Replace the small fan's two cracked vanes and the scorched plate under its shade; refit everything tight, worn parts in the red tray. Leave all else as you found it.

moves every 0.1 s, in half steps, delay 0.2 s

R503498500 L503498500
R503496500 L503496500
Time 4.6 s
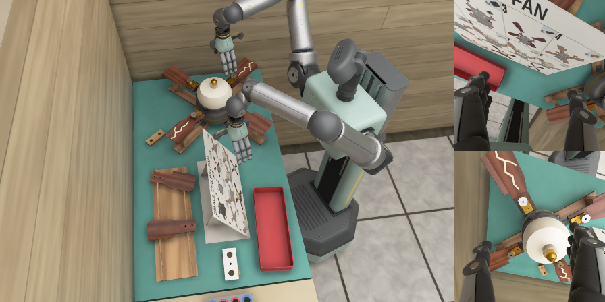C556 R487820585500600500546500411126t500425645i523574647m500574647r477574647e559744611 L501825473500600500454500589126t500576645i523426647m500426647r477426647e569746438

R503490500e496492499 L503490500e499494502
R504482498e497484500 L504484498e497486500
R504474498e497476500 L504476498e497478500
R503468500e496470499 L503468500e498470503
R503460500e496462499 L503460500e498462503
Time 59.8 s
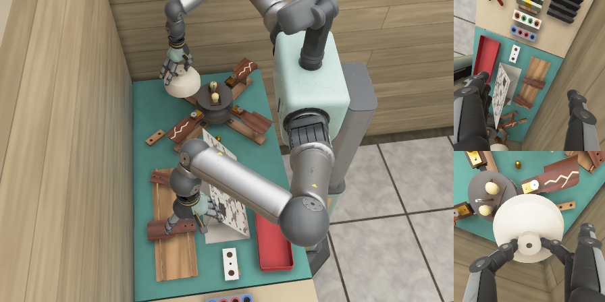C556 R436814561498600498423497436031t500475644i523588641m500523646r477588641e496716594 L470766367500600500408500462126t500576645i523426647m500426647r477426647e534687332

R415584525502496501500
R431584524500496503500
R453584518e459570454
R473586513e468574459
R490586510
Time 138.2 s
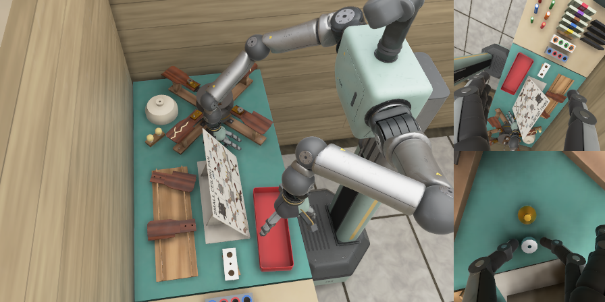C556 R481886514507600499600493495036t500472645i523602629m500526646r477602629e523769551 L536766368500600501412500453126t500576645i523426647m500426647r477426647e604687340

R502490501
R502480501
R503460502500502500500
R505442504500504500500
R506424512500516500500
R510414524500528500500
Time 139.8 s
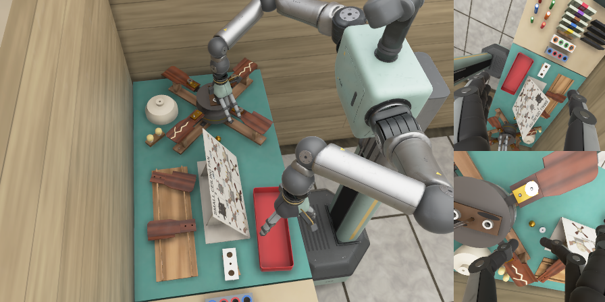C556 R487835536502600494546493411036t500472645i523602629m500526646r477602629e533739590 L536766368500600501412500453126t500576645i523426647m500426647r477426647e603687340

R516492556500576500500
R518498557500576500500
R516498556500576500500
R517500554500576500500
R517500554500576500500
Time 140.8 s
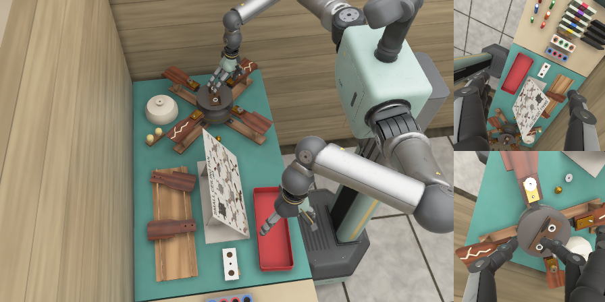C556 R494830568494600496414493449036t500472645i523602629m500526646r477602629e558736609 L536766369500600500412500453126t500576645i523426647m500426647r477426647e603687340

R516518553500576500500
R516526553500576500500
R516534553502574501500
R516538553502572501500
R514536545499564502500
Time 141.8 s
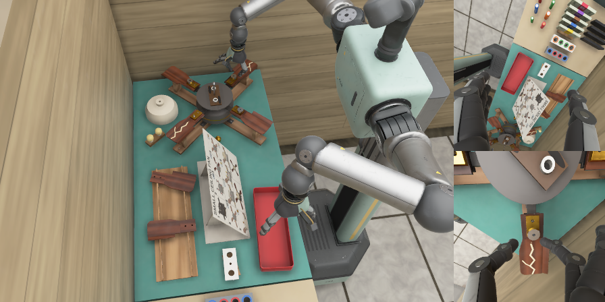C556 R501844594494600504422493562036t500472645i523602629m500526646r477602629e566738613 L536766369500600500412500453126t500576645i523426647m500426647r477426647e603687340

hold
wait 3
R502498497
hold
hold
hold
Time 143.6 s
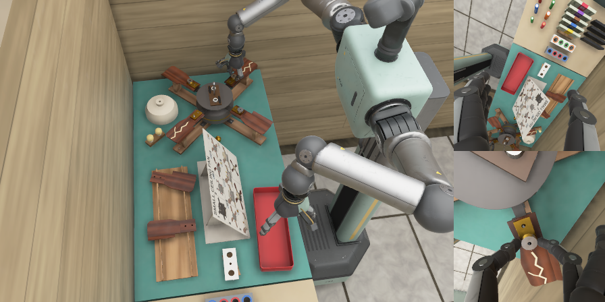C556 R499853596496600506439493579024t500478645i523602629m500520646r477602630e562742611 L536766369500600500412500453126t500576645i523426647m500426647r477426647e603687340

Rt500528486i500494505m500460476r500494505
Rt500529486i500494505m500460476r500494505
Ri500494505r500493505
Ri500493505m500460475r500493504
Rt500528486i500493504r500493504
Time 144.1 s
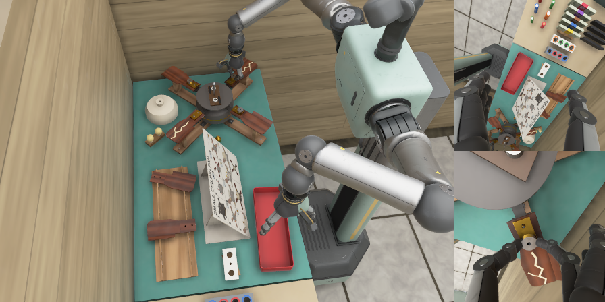C556 R499853596496600506439493579019t500481644i523596634m500518645r477594636e562742611 L536766369500600500412500453126t500576645i523426647m500426647r477426647e603687340

R501496498t500527486i500493504m500460476r500493504
Ri500493504r500493504
Ri500493504r500493504
Ri500493504r500493503
Ri500493503
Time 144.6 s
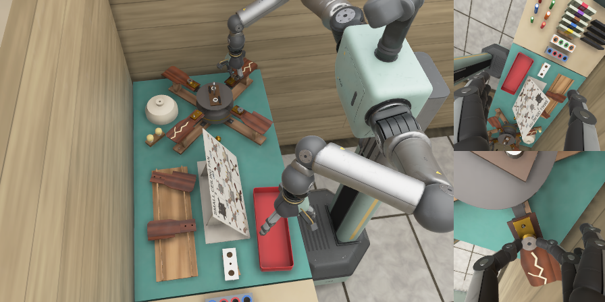C556 R499853596496600506439493579019t500481644i523585642m500518645r477582643e562742611 L536766369500600500412500453126t500576645i523426647m500426647r477426647e603687340

R501496498500492500500
R501496498500476500500
R501496498500464500500
R501496498500460500500
R501496498500442500500
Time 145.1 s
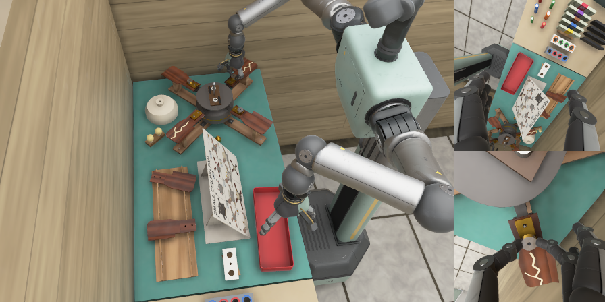C556 R499853596495600505430493571019t500481644i523578645m500518645r477577645e562742611 L536766369500600500412500453126t500576645i523426647m500426647r477426647e603687340

R501496498500412500500
R501496498498392499500
R501496498498384499500e503488502
R501496498500382500500
R501496498500382500500
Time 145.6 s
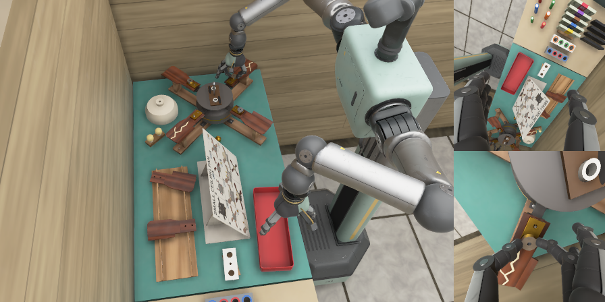C556 R499853596493600500400493495019t500481644i523577645m500517645r477577645e564740612 L536766369500600500412500453126t500576645i523426647m500426647r477426647e603687340

R501496498498380499500
R501496498498382499500
R501496498500384500500
R502496497501382498500e478494489
R502496497501382498500
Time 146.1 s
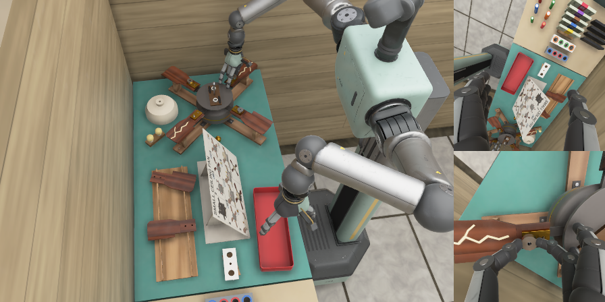C556 R499853596497600493458493409019t500481644i523577645m500517645r477577645e563740611 L536766369500600500412500453126t500576645i523426647m500426647r477426647e603687340

R502496497500382500500
R502494497500384500500
R502494497501382498500
R501494498501384498500
R501494498501382498500e475490487
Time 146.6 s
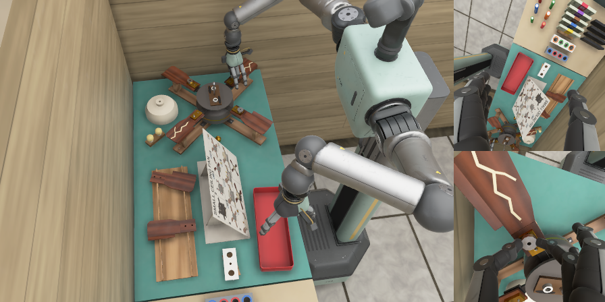C556 R499853596503600494553493415019t500481644i523577645m500517645r477577645e558739609 L536766369500600500412500453126t500576645i523426647m500426647r477426647e603687340

R504494498500384500500
R503494500500384500500
R503494500501384498500
R503494500501382498500
R503494500498384499500
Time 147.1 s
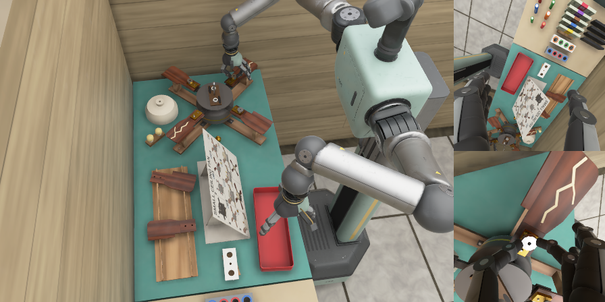C556 R499853596507600502598493519019t500481644i523577645m500518645r477577645e553737606 L536766369500600500412500453126t500576645i523426647m500426647r477426647e603687340

R503494500498382499500e496488499
R503494500500384500500
R503494500500382500500
R504494501500402500500t500514495m500478491
R503496500500430500500t500499500m500499500
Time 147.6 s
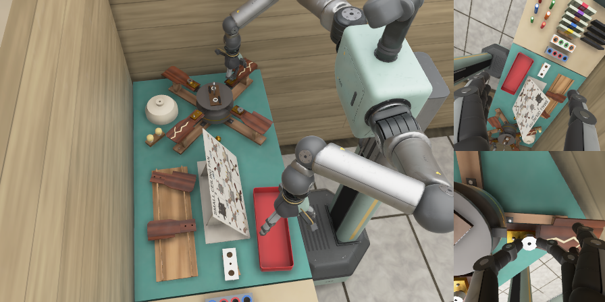C556 R499853596503600506539493592019t500481644i523577645m500518645r477577645e553735607 L536766369500600500412500453126t500576645i523426647m500426647r477426647e603687340

R503496500500462500500m500501500
R503496500500484500500
Rt500500499m500500499
Ri500502499m500501500r500502499
R503498500500500500500t500498500i500503499m500503500r500503499
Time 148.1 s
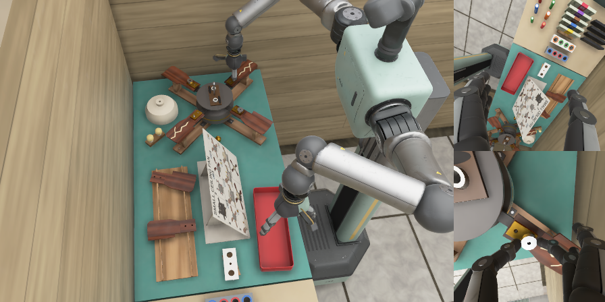C556 R499853596499600507494493600024t500477644i523578645m500520646r477577645e555734608 L536766369500600500412500453126t500576645i523426647m500426647r477426647e603687340

R503498500500524500500t500498500
R503498500500570500500e484502491
R503498500500602500500
R500498500502612501500i500509495r500509495
R503498500502612501500i500513492m500501500r500514492
R503498500500612503500i500512492r500513492
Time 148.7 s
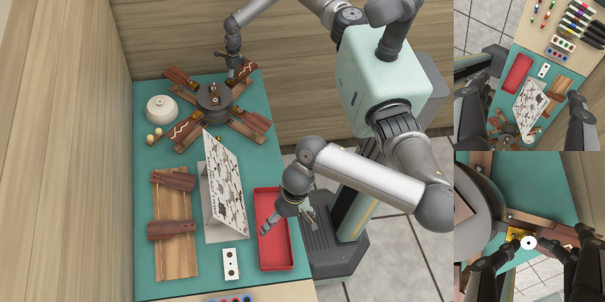C556 R499853596503600506547493588029t500476644i523581643m500523646r477581644e553735607 L536766369500600500412500453126t500576645i523426647m500426647r477426647e603687340

R503498500500612503500t500499501i500510493r500511492
R502498501500614500500i500507495m500501501r500509493e494502495
R502498501500612500500i500505497
R501498498502614501500i500504497r500505496
R504498498502614501500i500504497
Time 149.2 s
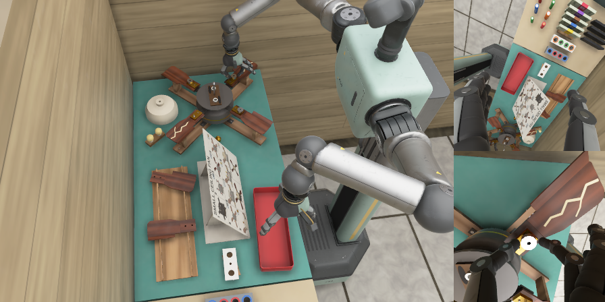C556 R499853596507600500600493503032t500475645i523597633m500524647r477599632e553737607 L536766369500600500412500453126t500576645i523426647m500426647r477426647e603687340

R503498500499612502500i500504497
R503498500499612502500
R503498500500612500500
R502498497502612501500
R501500498502612501500
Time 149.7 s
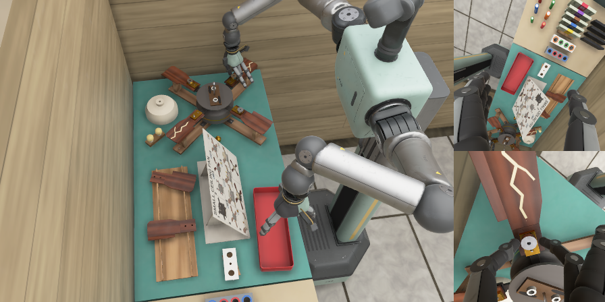C556 R499853596503600494551493414032t500474645i523603629m500524647r477602629e558739609 L536766369500600500412500453126t500576645i523426647m500426647r477426647e603687340

R503498500500612503500e516498509
R504498498499612502500
R503498500499612502500
R503498500500612500500
R502498497500614500500
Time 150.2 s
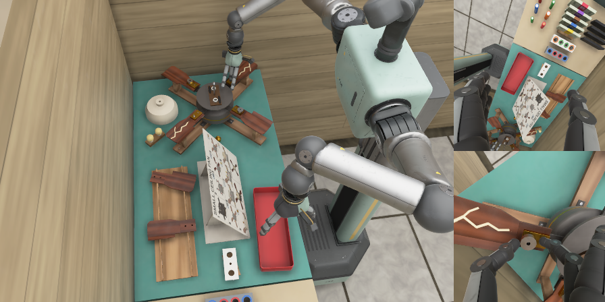C556 R499853596497600494459493409032t500474645i523603629m500524647r477602629e562739611 L536766369500600500412500453126t500576645i523426647m500426647r477426647e603688340

R503498500502612501500
R503498500502612501500
R503498500500614500500e491502496
R501498498499614502500
R501498498502614501500
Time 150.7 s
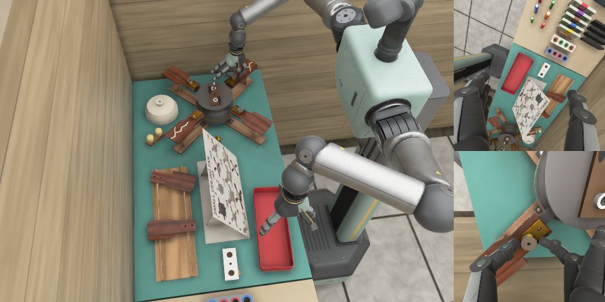C556 R499853596493600500400493500032t500474645i523603629m500524647r477602629e564741612 L536766369500600500412500453126t500576645i523426647m500426647r477426647e603687340

R501498498502598501500t500504500m500496500
R501498498502568501500t500505500m500494500
R503498500500538500500t500505500m500494500
R503498500500514500500t500505500m500494500
Rt500502499m500495498
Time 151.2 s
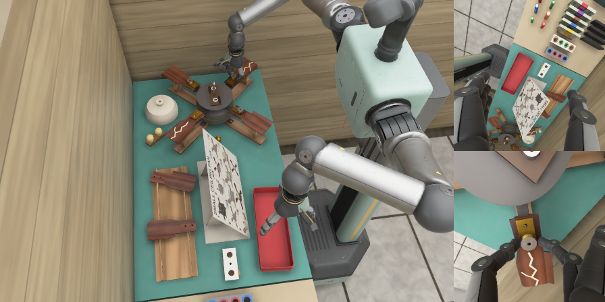C556 R499853596495600505433493574025t500478645i523603629m500520647r477602629e562742611 L536766369500600500412500453126t500576645i523426647m500426647r477426647e603687340

Rt500508497i500497502m500487495r500496503
Rt500514494i500494505m500478490r500494505
Rt500516494i500494505m500476489r500494505
R503498500500492500500t500516494i500494505r500494505
R503498500500454500500i500494505r500494505
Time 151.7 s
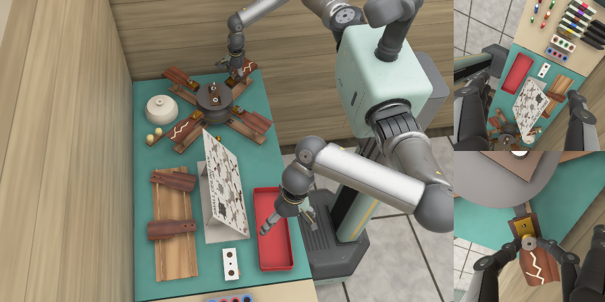C556 R499853596496600505436493576020t500480644i523599632m500518646r477598633e562742611 L536766369500600500412500453126t500576645i523426647m500426647r477426647e603687340

R503496500500410500500i500493505r500493505
R503496500500390500500i500493505r500493504e506488505
R503498500498384499500
R503498500498384499500i500496503m500476490r500495503
R503498500500386500500i500498501r500493504
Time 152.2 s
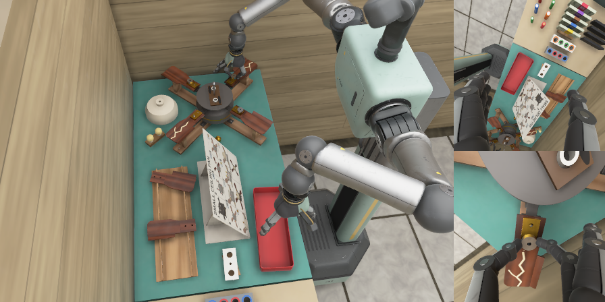C556 R499853596493600503405493532020t500480644i523590639m500518646r477589640e564741611 L536766369500600500412500453126t500576645i523426647m500426647r477426647e603687340

R503496500500386500500
R501496498498386499500i500501499
R501498498498384499500e483496493
R501498498500384500500r500498501
R501496498500384500500
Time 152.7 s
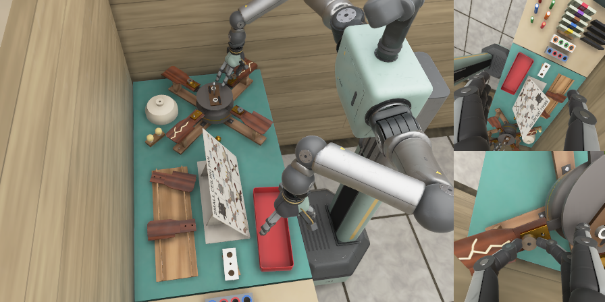C556 R499853596496600494434493425020t500480644i523584643m500518646r477581644e563740611 L536766369500600500412500453126t500576645i523426647m500426647r477426647e603687340

R501496498500386500500
R501496498500384500500
R501496498500386500500
R501496498501386498500e471496486
R501496498501386498500
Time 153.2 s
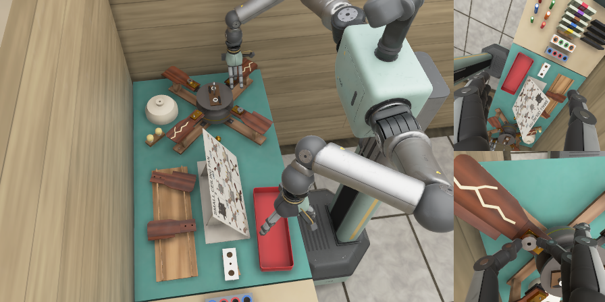C556 R499853596502600493535493407020t500480644i523584643m500518646r477580645e559740609 L536766369500600500412500453126t500576645i523426647m500426647r477426647e603687340

R501496498500384500500
R503496500500384500500
R503496500500386500500e481488492
R503496500498386499500
R503496500501388498500
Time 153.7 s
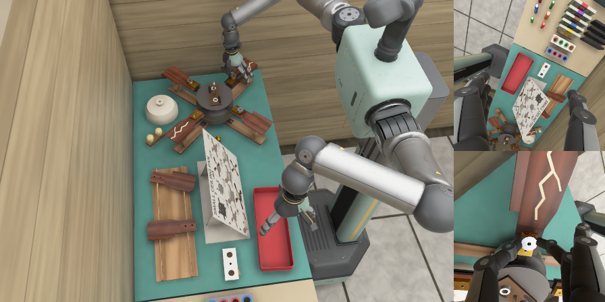C556 R499853596507600499599493486020t500480644i523584643m500518646r477580645e554738607 L536766369500600500412500453126t500576645i523426647m500426647r477426647e603687340

R504496498500386500500
R504496498500386500500
R503496500500384500500
R504496501501386498500
R504496501500392497500t500512496i500504498m500482493r500499500e503490502
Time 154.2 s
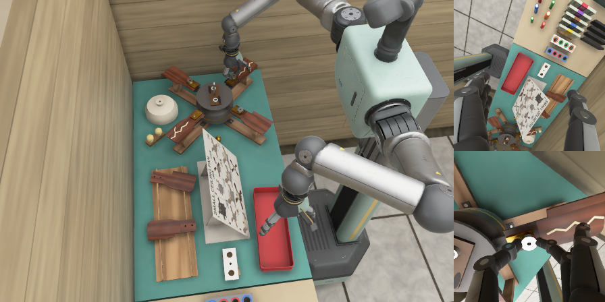C556 R499853596504600506560493580020t500480644i523584643m500518646r477580645e554736607 L536766369500600500412500453126t500576645i523426647m500426647r477426647e603687340

R504496501498416499500t500504499i500501499m500494498
R503496500500446500500t500500499i500499500m500501500r500501500
R504498501500474500500t500499500i500499501r500501500
R504498501500492500500m500501500
Rt500499500
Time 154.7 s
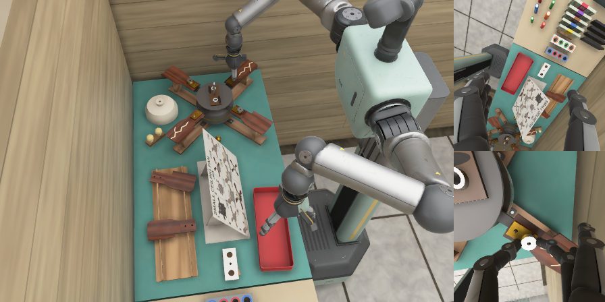C556 R499853596499600507491493599022t500479645i523584643m500519647r477579645e555734608 L536766369500600500412500453126t500576645i523426647m500426647r477426647e603687340

Rt500498500i500502499m500504500r500504498
Rt500496500i500503498m500505500
hold
Ri500504497r500506496
R503500500t500500499i500506496r500511493
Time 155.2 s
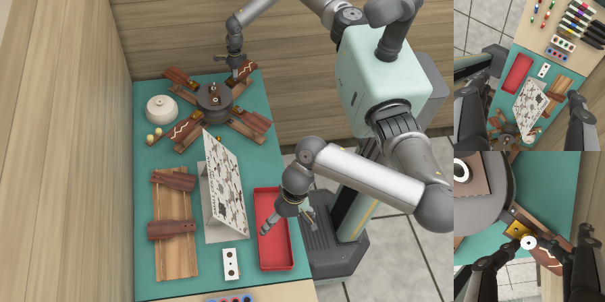C556 R499853596499600507488493599030t500475645i523586642m500523647r477583643e556734608 L536766369500600500412500453126t500576645i523426647m500426647r477426647e603687340

Rt500501500i500512491r500512492
Rt500501500i500510493r500512491
Rt500500501r500509493
Ri500510492r500507495
R500498500500526500500
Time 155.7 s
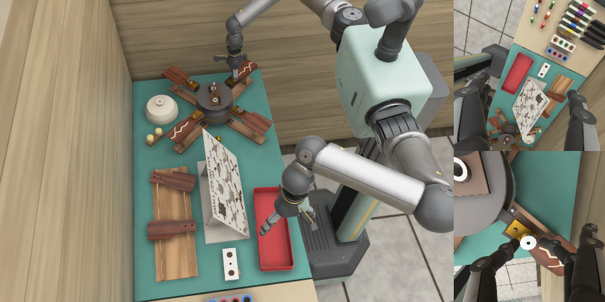C556 R499853596499600507488493599032t500475645i523593637m500524647r477597634e555734608 L536766369500600500412500453126t500576645i523426647m500426647r477426647e603687340

R500498500500572500500i500504496
R501498498502604501500i500503497r500501499e487504491
R501498498502614501500i500502498r500502498
R501498498502616501500t500500499
R495498504502616504500
